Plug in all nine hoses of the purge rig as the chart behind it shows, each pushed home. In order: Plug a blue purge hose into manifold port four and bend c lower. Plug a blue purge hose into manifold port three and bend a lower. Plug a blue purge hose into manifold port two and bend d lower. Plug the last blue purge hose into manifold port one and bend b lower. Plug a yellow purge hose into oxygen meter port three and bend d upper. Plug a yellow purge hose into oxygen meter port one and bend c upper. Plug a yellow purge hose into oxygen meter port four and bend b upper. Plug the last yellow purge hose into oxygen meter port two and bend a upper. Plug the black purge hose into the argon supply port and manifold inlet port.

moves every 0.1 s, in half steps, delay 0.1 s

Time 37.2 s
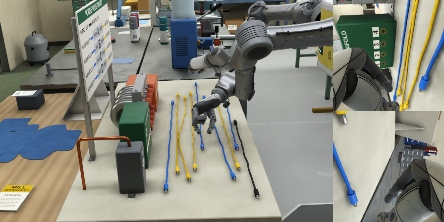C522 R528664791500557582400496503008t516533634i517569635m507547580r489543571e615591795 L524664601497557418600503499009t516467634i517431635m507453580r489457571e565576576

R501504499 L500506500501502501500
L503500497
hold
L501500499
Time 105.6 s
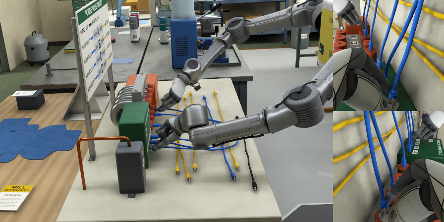C522 R483669679422563502500504400001t517538635i518563635m507549568r489546560e580602756 L480669585424565500496495400002t516463634i517438635m507452567r489453560e594616535

Rt501523491i504478490 Lt502477492i504521491
Rt501527489i504474488 Lt502474489i504525488
Rt502530487i503471486 L496498501t503471487i504529485
R496498501t502530487i500471485 L496498501t503471487
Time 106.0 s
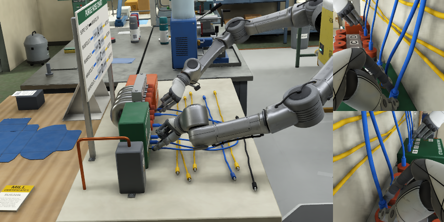C522 R482669679422563503500504400000t517539634i522562635m507549568r489546560e580602756 L480669585424565500496495400000t517461634i521438635m507452567r489453560e594616535

R493498501t502530487 L493496501t503471487
R491498503t503530487 L492496500t503471488
R490500501t503530487 L492498500t503471488i505528486
R492500500t503530487 L493498501t503471488
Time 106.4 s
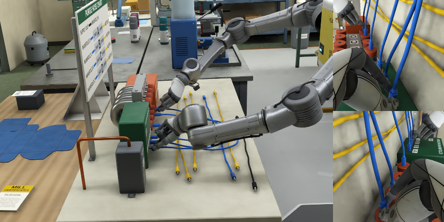C522 R482669679423563502500504400001t517539634i518563635m507549568r489546560e579603755 L479669585424565500496495400001t517462634i518438635m507452567r489453560e593616536

R492498500t503530487 L493498501t503471488
Rt503530487 Lt503471488
R491498503t503530487 L493498498t503471487
Rt503530487 Lt503471487
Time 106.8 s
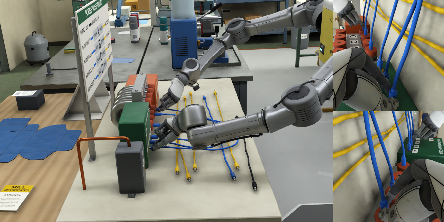C522 R481669679423563502500504400001t517539634i518562635m507549568r489546560e579603755 L479669585424565500496495400001t517462634i517438635m507452567r489453560e593616536

Rt503530487 Lt503471488
R493498501t503530487 Lt503471488
Rt502527489i504474488 Lt503474490i505526488
R496498501t501513496i502488496 L494498500t501488496i502512496
R499498501t500499500i501500500 L499498499t500500499i500499500
R500500500i500501500 L501498499t500501500
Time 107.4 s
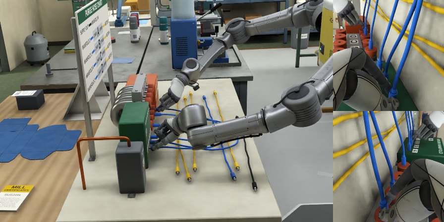C522 R481669679423563502500504400001t517539635i518563635m507549568r489546560e579603755 L478669585424565500496495400001t516462634i517438635m507452567r489453560e593616536

R503500500 L503498500
R507498502t500500499i499500500 L506496500t500501500i500500499
R510496502t500499500i500501500 L508496500t500501500i500499500
R517496500t499496500i499504500 L517496500t499503500i499497500
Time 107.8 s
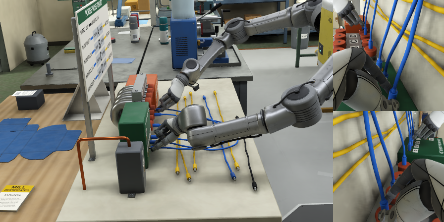C522 R482670679422563502500504400005t516536634i518565636m507549568r489546560e579603756 L479670585424565500496495400005t516464634i517435635m507452567r489453560e594616535

R527498499500502500500t499496500 L530498502i499497500
R531500498500504500500m500499502r500499502 L534500501500498500500m500500501r500501501
R528500495t500502500i499500500m499499509r500497511 L533500500t500499500m499501512r500504511
R517498498t501506500i500495500m499498512r500497511 L521500502t501495500i500503500m499501513r500504512
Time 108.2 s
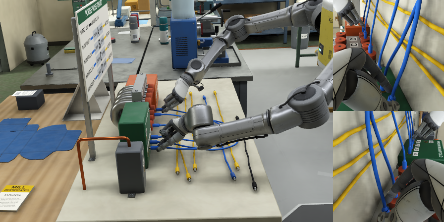C522 R487670678422563504498504400010t516533634i517569636m507548569r489546561e580600758 L484670585424565499497495400009t516467634i516432635m507452568r489453560e597615531

Lr500502509
Rt501505500i500494500 L500500503t501495500
Rt501504500i501495500 Lt501496500i501503500
Rt501504500i501495500 L501496501t500496500i500503500
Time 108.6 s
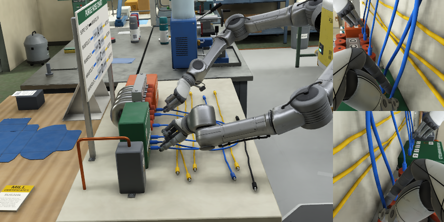C522 R488670678423563504498504400000t517539634i517563636m506547580r489543571e580599758 L485670585424565499497495400001t517461634i517435635m507453580r489457571e598615530

Rt501505500i501494500 Lt500496500i500503500
R500498500t501505500i500494500 L501496501t501496500i500503500
R497498500t501506500i500493499 L499498501t501495500i501503501
R491498503t501503499i501492498 L493498501t501495500i501504501
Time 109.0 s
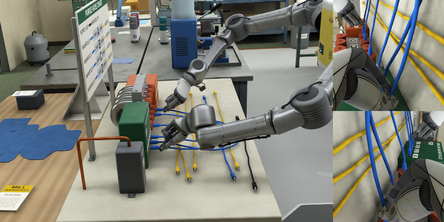C522 R488670678423563504498504400000t517540636i517559637m506547580r489543571e580599758 L485670585424565499497495400000t517458635i517438636m506453580r489457571e598615530

R484500504t502513496i502488496m500500499r500500499 L486498500t501494500i500506500
R479500506501502501500t502513496m500500498r500501498 L479498498t500499499i500509498
R473498509t502513496m500500497 L476500498t502486496i502516495m500500499r500500499
R467498512t502514496i502487496r500500498 L475500496t504470488i506530487m500500496r500500497
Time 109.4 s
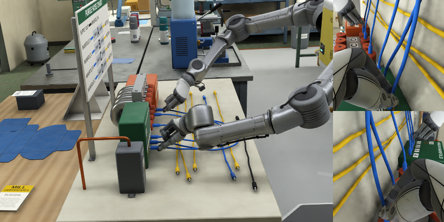C522 R487670678423564504498504400000t517541635i518559636m506547578r489544570e579600757 L484670585425566500496495400000t517459636i517439637m506453580r489457571e596616533

R464500512t502515496i502485495m500500498r500500498 L473498495t506457478i509541477
R469502508t502515495i503484494m500500498r500500498 L472498496t506457477i509543476m500500497r500500497
R469500505t502516495i503482494 L469500499t506457477m500500497r500500497
R467500503t502517494i503480493m500500498r500500499 L473502501t506458477i509543475m500500497r500500497
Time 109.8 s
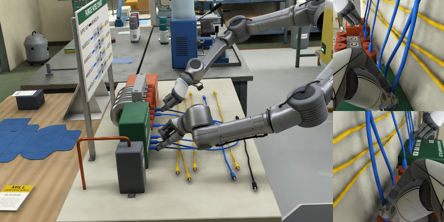C522 R485670679423564504498504400000t517543635i518560637m506547576r489544568e579601756 L482670585425566500496495400000t517456635i518439637m506452576r489457568e595616534

R470500501t502518494i503479492r500500499 L476500504t506458477m500500497r500500497
R470500498t502519494i504478492 L474502505t506458477m500500497r500499497
R470500498t503521493i504477491r500501499 L474502508t506458477m500500497r500499497
R473502501t503523492i501477491m500500499r500501499 L474500505t506458477m500500497r500499497
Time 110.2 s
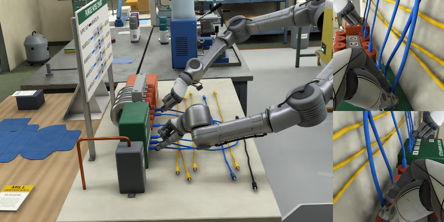C522 R485669678423564505498504400000t517540636i521558637m506547574r489544566e579601755 L482670585425566499497495400000t517457635i518440637m507452572r489456563e594616535

R473502503t503524491i501477490 L474500502t506458477m500500497
Rt503526490i504476490r500500499 Lt506458477m500499497r500499498
R472502505t503527489i505475489m500501499 Lt506458477
Rt504528489i505474488r500500499 Lt506458477r500498499
Rt503529489i504472488m500500499r500500499 Lt506458477
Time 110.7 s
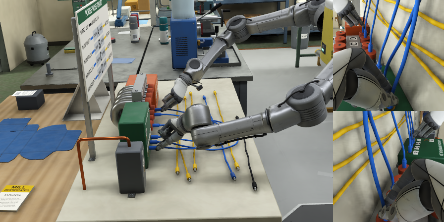C522 R485670678423564504498504400000t517540635i518558636m506548573r489545565e579601755 L482670585425566500496495400000t517456635i518439637m507451568r489454560e594616535

Rt504530488i505471487m500500499 L474502502t506458477
R477502505t504531487i505470486r500500499 L479502501t506458477
R484502504t504532486i505470485m500500499 L486500502t506458477
R490502504t504533486i505469485r500501499 L491500503501498501500t506458477
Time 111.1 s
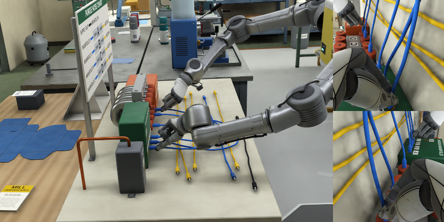C522 R485670678423563505498504400000t517541635i518558636m506548572r489545564e579601755 L482670585425566499497495400000t517456635i518439637m507451568r489453560e595616534

R494502503t504534485i505468484m500500499 L497500503t506458477
R497502503t503528488i504473487m501500500 L497500503t505464482i507537481m500500501r500501501
R499500501t501513495i501489495m500500504r500499504 L500500503t501484493i503518492m500499504r500502505
R500500500t500497499i499505499m500500507r500499506 Lt499504498i500499498m500501509r500502508
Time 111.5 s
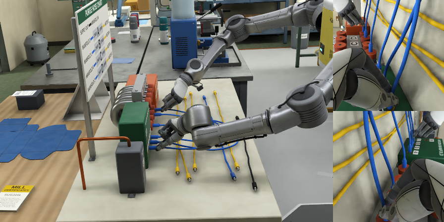C522 R485670679423563505497504400000t517541635i518559636m507547572r489545564e579600756 L482670585425566500497496400000t517457635i518440637m507451569r489454562e596616533

R503500500t499493499i498508499m500500507r500499506 L503500503t499509499i499494499m500501506r500500508
R506498500t499493499i499508499m500500502r500499505 L506496503t499509499i499493499r500501506
R508492500t499494500i499507500m500500502 L510492502t499508500i499493500m500500502r500501504
R514482500t500498500i500502500 L514482500t500503500i500497500
